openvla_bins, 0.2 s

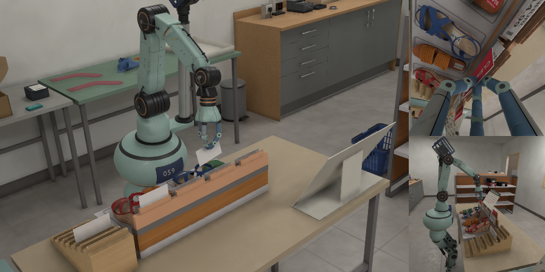R 15 35 1779, 1 98 21, 63 15 -76, 0, tips 0 -8 146, 5 3 146, -6 4 146. Base. Camera 1049, -6 -90 -42

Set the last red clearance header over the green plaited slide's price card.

170 118 136 131 121 147 18 128 128 128 128 128 128 128 128 128 128 128 128
